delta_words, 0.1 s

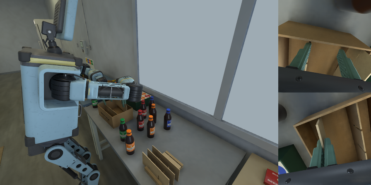R -143 555 946, 1 100 -1, -84 1 -54, 3. L -302 574 1051, 10 99 8, 75 -13 65, 56. Base. Camera 1444, -1 42 91, 100 3 0

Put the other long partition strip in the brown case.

R down 32 ccw 2 open 1 L down 2 tipaway 0 open 1 B500500500
